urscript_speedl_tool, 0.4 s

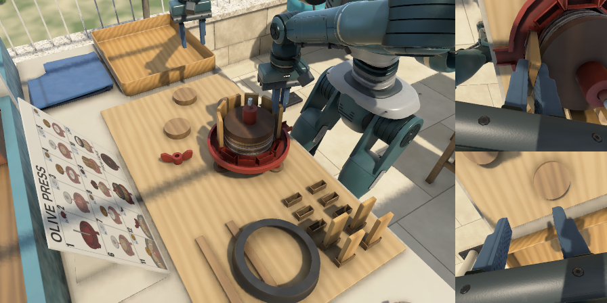R -109 472 929, 0 100 0, -94 0 -35, 47. L 125 520 667, 0 100 0, -98 0 -21, 9. Base. Camera 694, -1 71 70, 100 1 0

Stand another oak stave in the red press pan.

speedl(in_tool([0.000, 0.000, 0.000, 0.00, 0.00, 0.00]), a=5) # right
rq_move(146) # right
speedl(in_tool([0.000, 0.000, 0.029, 0.00, 0.00, 0.00]), a=5) # left
rq_move(255) # left
set_base([0.000, 0.000, 0.000])
